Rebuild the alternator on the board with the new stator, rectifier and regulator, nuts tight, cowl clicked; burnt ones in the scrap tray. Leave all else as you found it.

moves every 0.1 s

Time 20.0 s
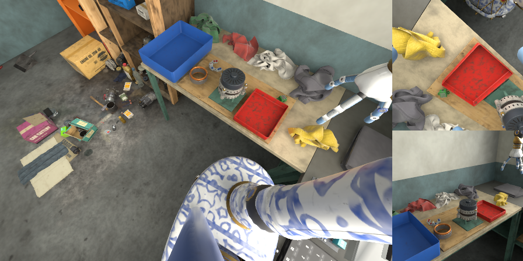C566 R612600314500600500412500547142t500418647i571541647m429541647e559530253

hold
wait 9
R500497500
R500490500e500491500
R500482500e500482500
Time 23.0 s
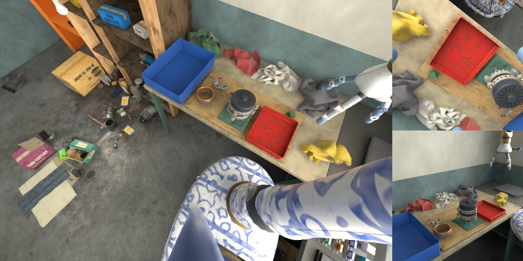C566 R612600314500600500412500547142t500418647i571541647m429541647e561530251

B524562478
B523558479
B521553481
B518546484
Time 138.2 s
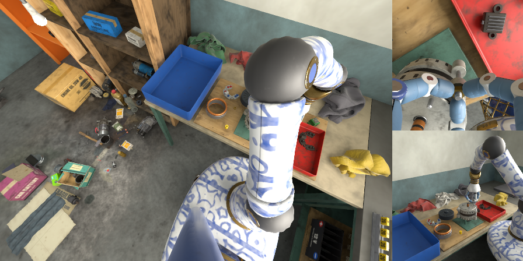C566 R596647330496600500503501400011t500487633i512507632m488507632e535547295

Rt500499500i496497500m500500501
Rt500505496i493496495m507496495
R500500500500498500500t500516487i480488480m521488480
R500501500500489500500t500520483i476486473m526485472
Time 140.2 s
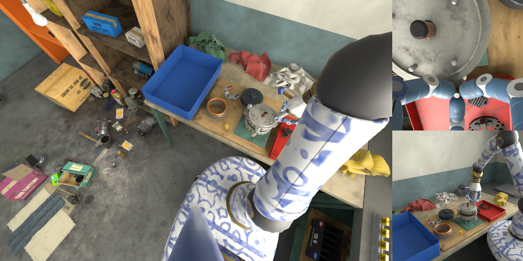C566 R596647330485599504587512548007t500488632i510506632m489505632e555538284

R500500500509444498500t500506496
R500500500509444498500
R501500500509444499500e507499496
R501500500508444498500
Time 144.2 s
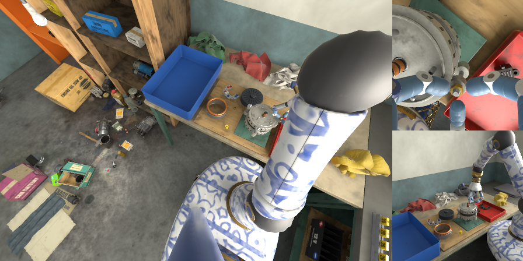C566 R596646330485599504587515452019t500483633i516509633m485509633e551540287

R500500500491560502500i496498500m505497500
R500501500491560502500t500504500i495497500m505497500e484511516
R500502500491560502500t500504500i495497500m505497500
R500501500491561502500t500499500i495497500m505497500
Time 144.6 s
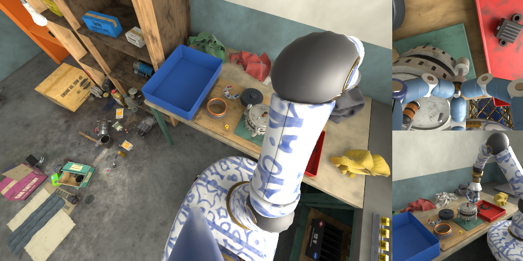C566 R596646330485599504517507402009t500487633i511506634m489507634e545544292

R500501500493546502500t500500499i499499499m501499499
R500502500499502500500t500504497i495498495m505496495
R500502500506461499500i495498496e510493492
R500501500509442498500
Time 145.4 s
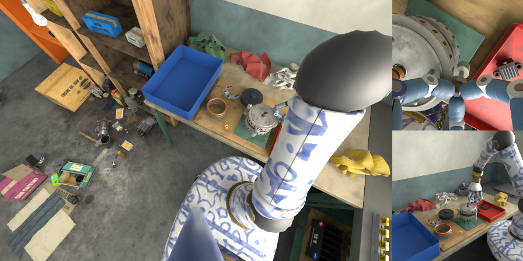C566 R596646330485599504591516462008t500488632i510506632m490505632e551540287

R500501500510438498500t500506496i494494495m508498496e512495491
R500501500509439498500i493493494m509498495
R500501500509439498500
R500501500510439498500t500507495i491493493m510498495
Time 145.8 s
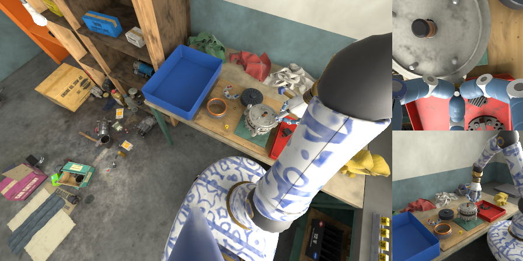C566 R596646330485599503586512549007t500488632i510506633m490505632e556538284

R500501500510439498500
R500501500510439498500t500508494i490492491m511497494
R500501500509440498500t500509494i489491490m512496493
R500501500509440498500e506499496
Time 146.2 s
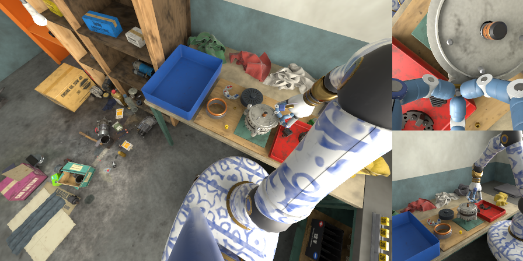C566 R596646330485599504517499599007t500488632i510506633m490506632e560537280

R500501500509439498500t500509494i488490489m513495492
R500501500510439498500i487489488
R500501500510439498500
R500501500509439497500
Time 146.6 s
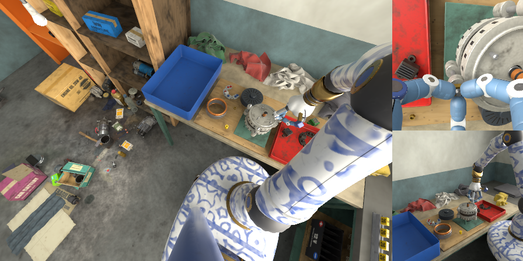C566 R596646330485599504434487574007t500489631i510506633m490506632e563536278

R500501500509439497500
R500501499509439497500t500509494i486489487m514494491
R500501499509439498500t500506496i491492492m509496494e504499497
R500501499509439498500t500501499i498498498m502499498
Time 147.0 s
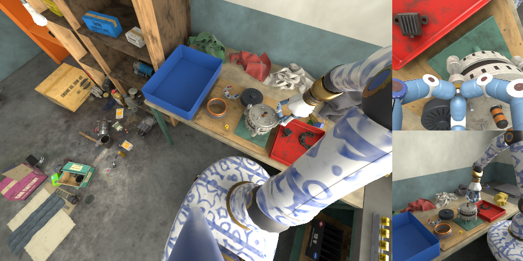C566 R596646330485599503401486493007t500488631i510506633m490506633e566536276

R500501499508447498500t500499500i501500500m499500500
R500501500505469498500t500498500i502501501m499501500
R500501500t500497500i503502501m498502500
R500501500500498500500t500497500i503502501m498502500
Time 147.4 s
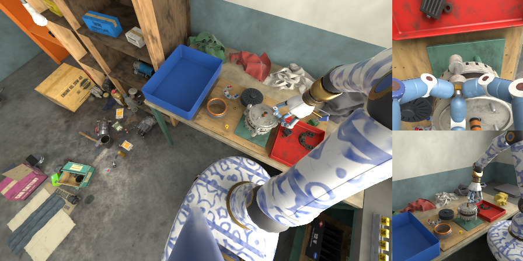C566 R596646330486599504411489456012t500486631i512507633m489507633e567535275

Rt500495500i506503500m494504500
Rt500496501m495503500
Rt500497501i503501499m496501500
hold
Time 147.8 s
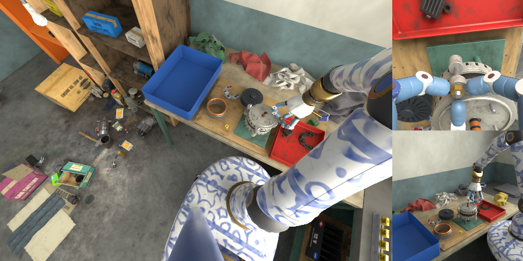C566 R596647330486599503411489455022t500481632i517510633m483510633e567536275

R500499500498514500500
R500498499495537501500t500499500
R500499499493554502500
R500501500492559502500
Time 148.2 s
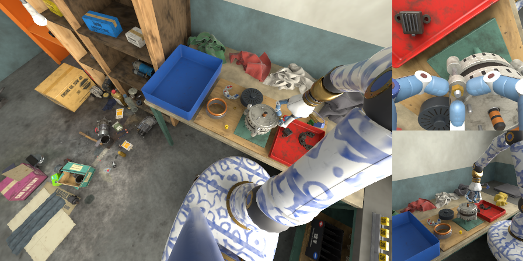C566 R596646330486599504402486511023t500481632i517509632m483510633e566535275

R500501500491560502500
R500500500491560503500e492502507
R500500500491560503500
R500499500491560502500
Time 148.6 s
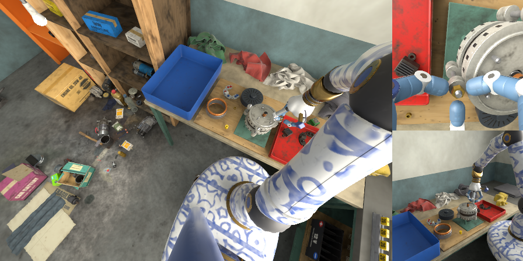C566 R596646330486599503447489584023t500481632i517509632m483509633e563536278

R501498500491561502500
R500499500492561502500
R500500500492560502500
R500500500491560502500e491502508
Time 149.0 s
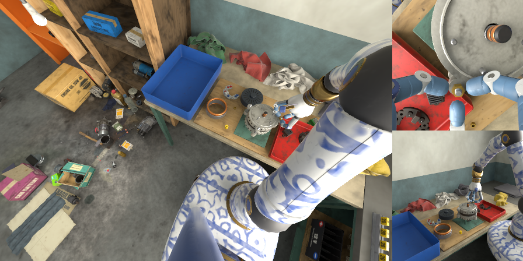C566 R596646330486599504532501595023t500481632i517509632m483509633e560536279

R501501500491560502500
R500501500491560502500
R500501499491560502500
R500500500491560502500e489504509
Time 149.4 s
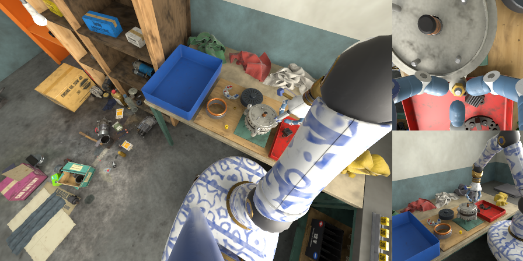C566 R596647330486599503593512535023t500481632i517509632m483509633e556538283

R500500501492560502500
R500499500492560502500
R500498499491560502500t500505500i496498500m505498500e486506510
R500499500491560502500
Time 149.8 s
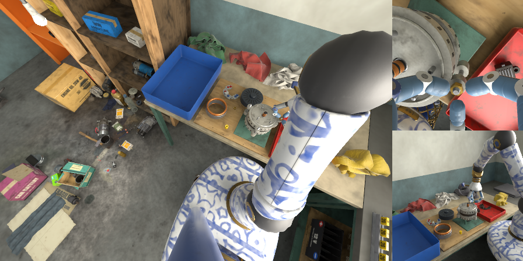C566 R596646330485599504585514449018t500483632i515509633m485509633e551539286

R500500500491560502500i496498500m505498500
R501501499491560502500t500504500i496498500m504497500
R500501500491560502500i496498500m504497500e483511516
R500501500491560502500t500499500i496497500m504497500
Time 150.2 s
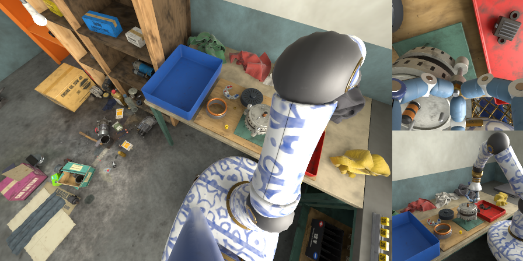C566 R596646330485599504514506401009t500486633i511506633m490507633e545543292

R500501500495534501500i496497500m500499500
R500501500502487499500i496497500
R500501501507452498500t500502499i497499498m503497498
R500501501509440498500t500505498i495497496m506496496e515490486
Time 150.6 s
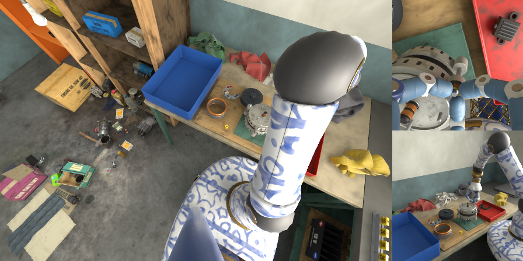C566 R596646330485599504536509407009t500485633i509506634m489506633e545543292

R500501501509438497500i495496495m507496496
R499500501509438497500t500505497i494496494m507496495
R499500500508438497500t500506497i492496494
R499501500508438498500t500506496i491495493m507494495
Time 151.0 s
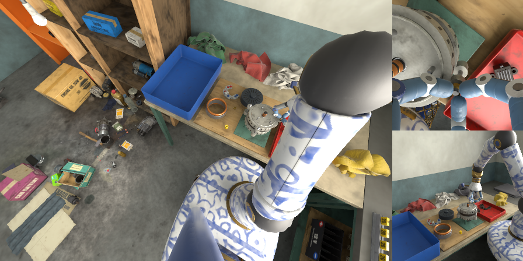C566 R596646330487599503595514472008t500486633i510505633m491507632e551539286

R499500500508439498500i490495492m507494495
R499500500508439498500t500507496i489495492m508493495e510496492
R499500499508439498500i488495491m508492494
R499501499508439498500
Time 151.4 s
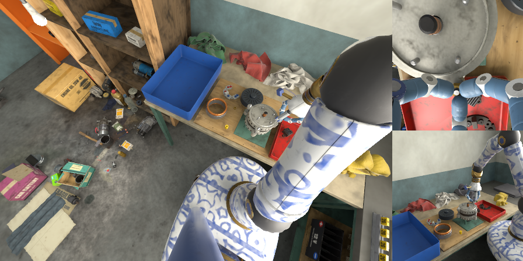C566 R596646330487599503581509558008t500487632i510505633m492507632e556537282

R499501499508439498500t500507495i486494489m509491493
R499501499507439498500
R500501499507439498500t500508495i485493488m510490492
R500501498507439498500t500508494i484493487m510489490e505498495
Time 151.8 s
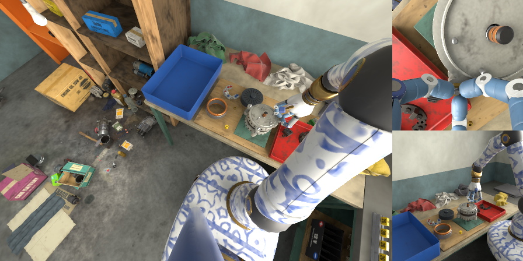C566 R596646330488599503506498600007t500487632i510505634m492507632e560536279

R500501498507439498500
R500501498507439498500t500509494i483492486m511488489
R500501498507439498500
R501501498507439498500
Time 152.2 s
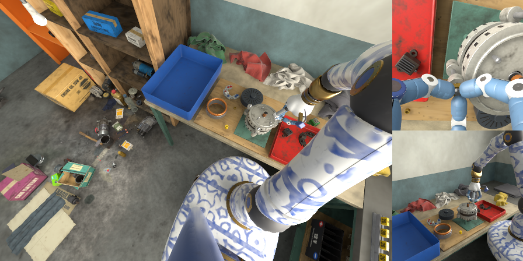C566 R596646330489599503426490567007t500488631i510506633m491507632e562536277

R501501498507439498500
R501501499507439498500
R501501499507439498500t500504498i491496494m507494495
R501501499507439498500t500501500i500500501m501500500e503500498
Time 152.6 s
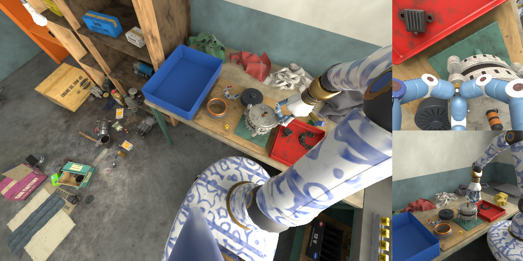C566 R596646330489599503402490484007t500487632i509506633m491507633e565535275

R502501499505452498500t500499500i501500500m500501500
R501501500503475499500t500498500i502501501m499501500
Rt500497500i503501500m498501500
Rt500496500i503501500m498502500
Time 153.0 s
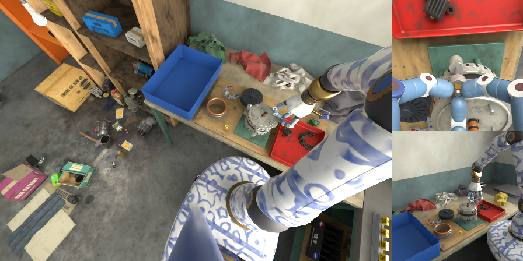C566 R596646330489599503413492452012t500485632i512507634m489508633e565535274

Rt500495500i507504499m493504500
Ri505503500m493503500
Rt500498501i504502500m496501500
R501500500499511500500
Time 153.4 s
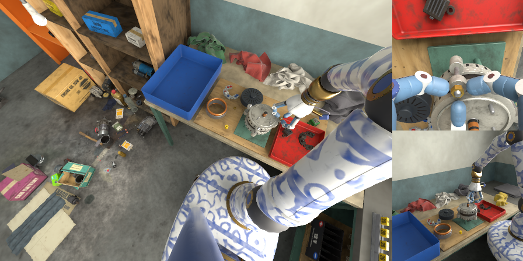C566 R596646330489599503412492454023t500481632i517510633m483511633e565535274

R501499500496534501500m500499500
R500499500494553501500i500500499
R500500500494560501500
R500501499494560502500
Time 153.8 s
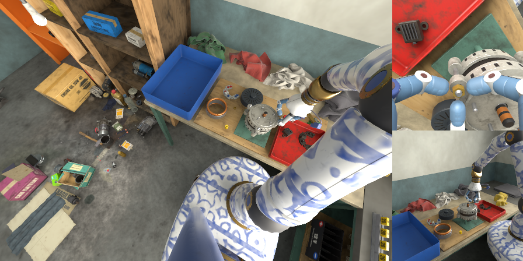C566 R596646330490599503404489527023t500481633i517510632m483510633e564535275

R500501499494560502500
R500500500493561502500
R500499500493561502500
R500498500493560502500e491501506
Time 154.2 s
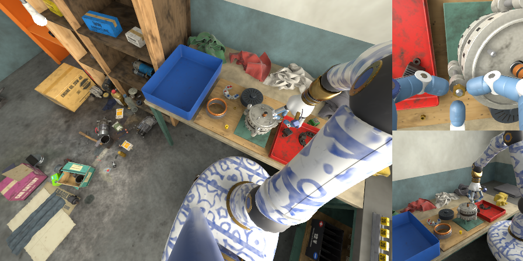C566 R596646330489599503461493592023t500481633i517510632m483510633e562536277

R500499500493560501500
R500500501494560501500
R500500500494561501500
R500500499494561502500
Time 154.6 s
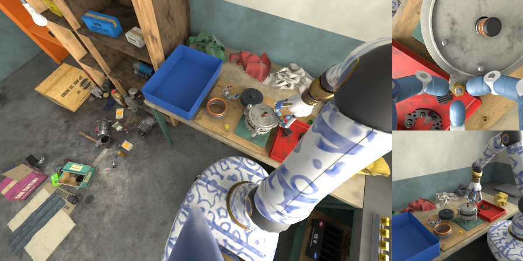C566 R596646330490599503547502588023t500481633i517510632m483510633e558536279

R500501500494560502500e490503508
R500502500493560502500
R500501500493560501500
R500499500494561501500
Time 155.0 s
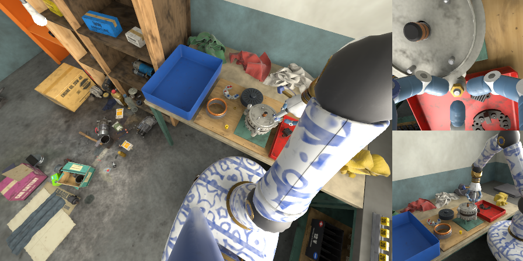C566 R596646330490599502598510520023t500481633i517510632m483510633e554538282

R500498500494561501500
R500498500494560502500t500505500i496498500m504497500e486505510
R500499500494560502500
R500500500493560501500t500505500i496498500m505497500
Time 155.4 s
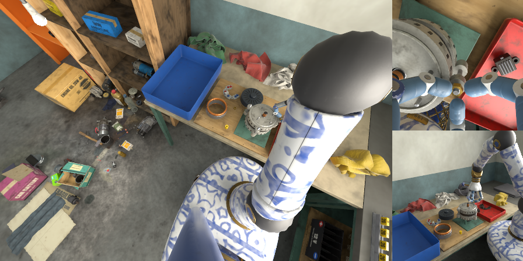C566 R596646330489599503576510436015t500485633i514508632m486507633e549539286

R500502499493560501500t500504500i496498500m505498500
R500502500494560501500t500504500i496497500m505498500
R500501500494561501500t500499500i496497500m505497500e481513517
R501501500496538501500i496497500m500499499
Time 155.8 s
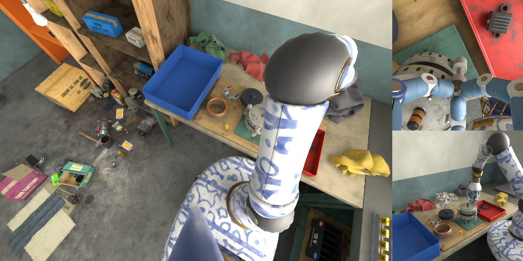C566 R596646330490599503502503400009t500486633i510505633m490507634e542544292

R501502500500492500500t500503498i498499498m503497497
R501502500504455499500t500505497i496498496m505496495
R500501500506440498500t500505498
R500501500506437498500i497498498m507497496
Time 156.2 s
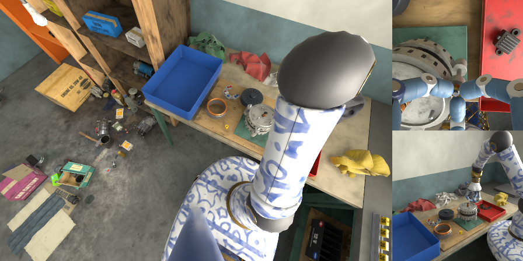C566 R596646330490599502558508419009t500486633i510506632m489506633e545541289

R500501500506437498500i496497497m507496496e515492487
R500501499506438499500t500506497i495497497m508496496
R500501499506438499500i494497496m508495495
R500501499506438498500t500507496i492496495m508495495
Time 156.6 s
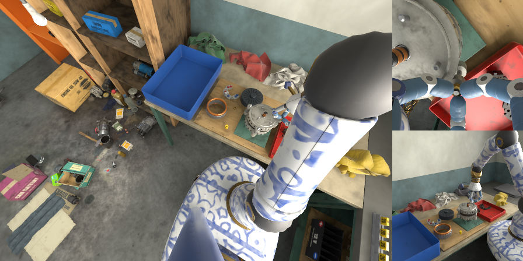C566 R596646330491600502599510495009t500486633i511506632m490506632e551538284

R500501499506438498500
R500501499506438499500t500508495i491495493m509495494e509497493
R500501499505437499500i490494492m510495493
R500501499505437498500t500509494i490492491m511496493
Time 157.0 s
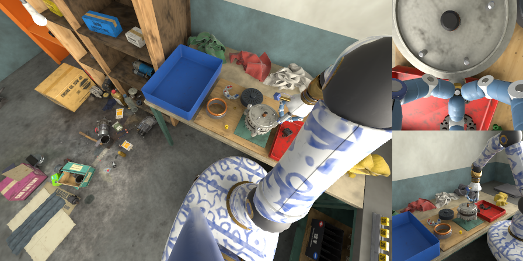C566 R596646330491600502565504575008t500488632i509508632m490504632e556537280

R500501499505438498500
R500501499505438499500i490489491m512496493
R500501499505438499500t500509495i489488490m513496492
R500501499505438499500
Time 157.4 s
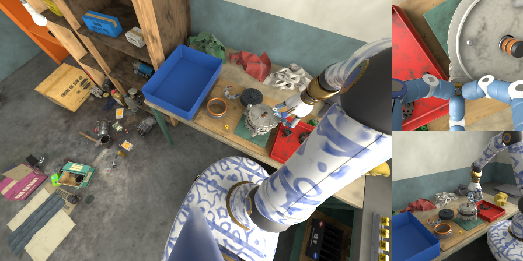C566 R596646330492600502483496598007t500489632i510509633m490505632e559536278

R500501499505437499500t500509494i488487488m514495490
R500501499505437499500
R500501499505438498500e504499497
R500501499505438498500
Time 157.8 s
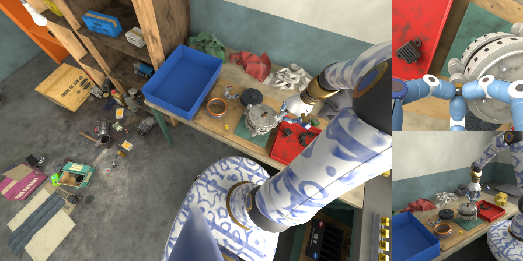C566 R596646330492600502412492547007t500489632i510508633m490506632e562535276

R500501499505438498500m515495490
R500501498505438499500t500505497i493493494m509497495
R501501498504438499500t500501500i499499500m501500500
R501501498503449499500t500499500i501501500m499500500
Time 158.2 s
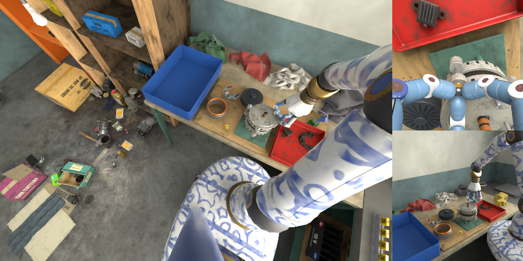C566 R596646330493600501407494463008t500489632i509508633m490506633e565535274

R501502499502472499500t500498500i502501500m499501500
Rt500497500i503502501m499501500
Rt500497500i503502500m498502500
Rt500494500i505502500m494504500
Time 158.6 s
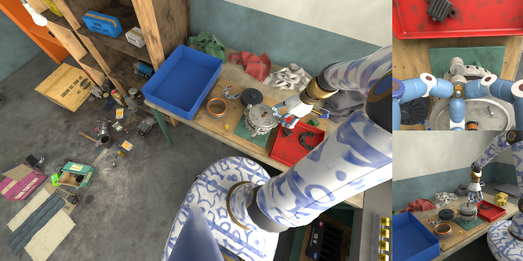C566 R596646330493600502414495449014t500485632i513510633m487507633e565535274

Ri504501500m494505500
Ri503500500m496503500
R500499500500510500500i502499500m499501500
R500498499498534501500t500499501
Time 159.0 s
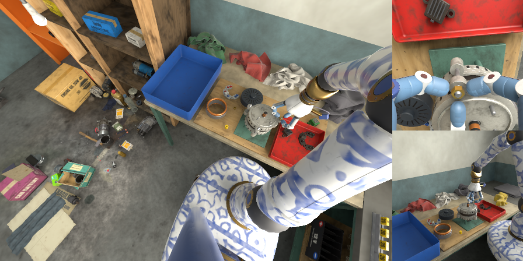C566 R596646330493600502409494460023t500481632i516510633m483510633e565535274

R500498499496553501500
R499500500495560501500e492501506
R500502501496561501500
R500501501496561501500
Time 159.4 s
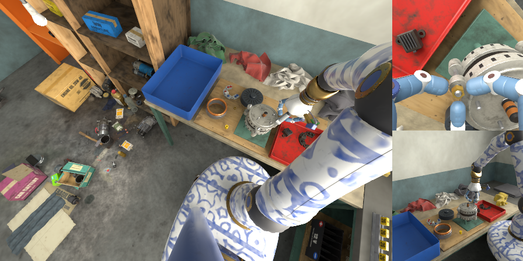C566 R596646330493600502411493544023t500480633i517510633m483510632e563535275

R501499500495561501500
R500498500495561501500
R500499500496561501500
R500499499496561501500
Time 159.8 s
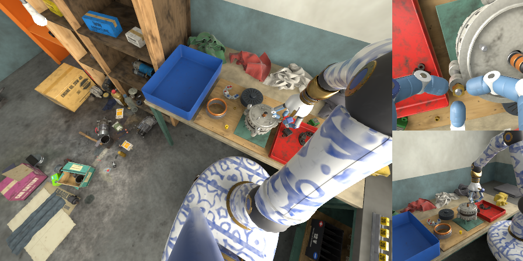C566 R596646330493600502479496598023t500480633i517510633m483510632e560535277

R500499499495561501500e491502506
R500500500495561501500
R500501500496561501500
R501501500496561501500
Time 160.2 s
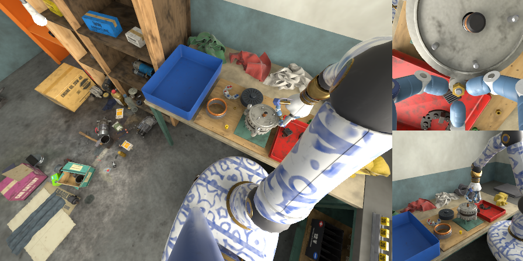C566 R596646329493600502563503578023t500480633i517510633m483510632e557536279

R500501500496561501500
R500501500495560501500e488504509
R500500500495560501500
R500498500496561501500
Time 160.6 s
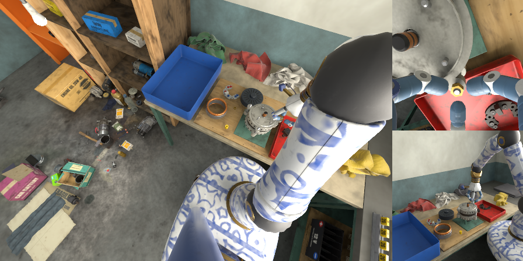C566 R596646330492600502600507500023t500480633i517510633m483510632e552537282

R500498500496561501500t500506500i495497500m504497500
R500499500496561501500e485506511
R500500500495561501500m504497500
R500501500495561501500t500504500i495497500m504498500
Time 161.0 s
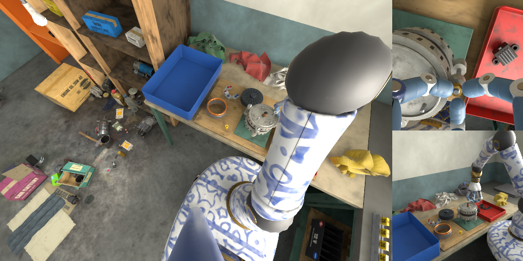C566 R596646329492600502562506422013t500486633i512507633m487507633e547540286

R500501500495561501500t500504500i495497500m504498500
R500501500495561501500t500500499i495497500m504498500e481513517
R500502499497538501500t500499499i500500499m502499500
R500502500501492500500t500504497i495498496m505496496
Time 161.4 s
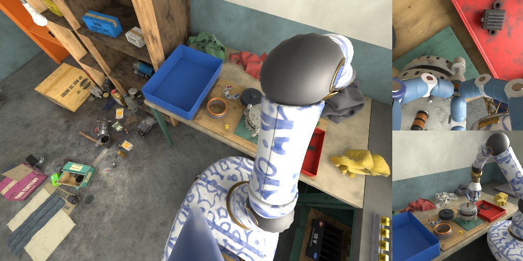C566 R596646330492600502502502400008t500486632i510505633m490507633e540544292

R500502500503456499500i495498496m504497496
R500501500504442498500m504497497
R500501500504440498500t500505498i494497496
R500501500504439499500m505496497
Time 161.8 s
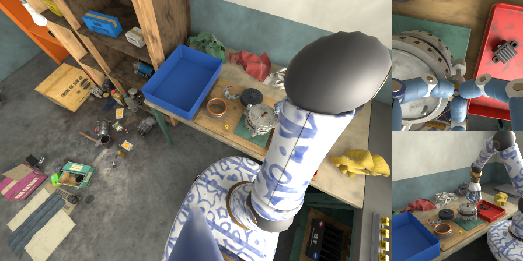C566 R596646330493600502573506432008t500487633i510505633m490507632e546540287

R500501499504439499500t500506497i492496495m505496496e514494490
R500501499504439499500t500506496i492496494m506495496
R500501499504439499500t500507496i491495494
R500501499504439499500i490495493m506494495
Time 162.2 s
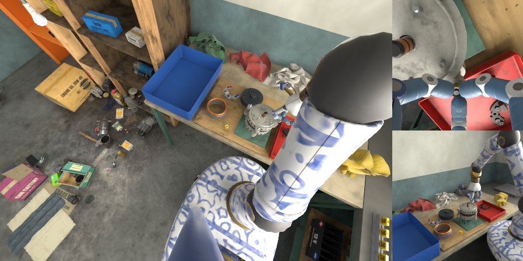C566 R596646330494600502599506513008t500487632i510505633m491507632e552537282

R500501499504439499500
R500501499504439499500t500508495i489495492m507494495
R500501499504439499500
R500501498503439499500t500509495i487494491m508493494e506499496
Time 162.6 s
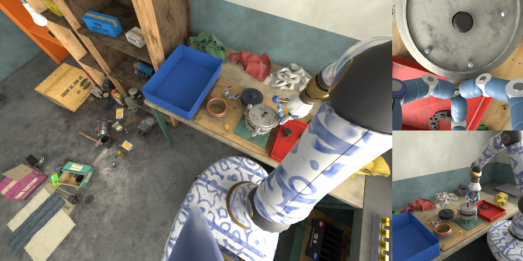C566 R596646330494600502554502584008t500488632i510505633m491507632e556536279

R501501498503439499500t500509494i487493490m509492493
R501501499503439499500i486493489
R501501499504439499500t500509493i485492488m510491491
R501501499504440499500
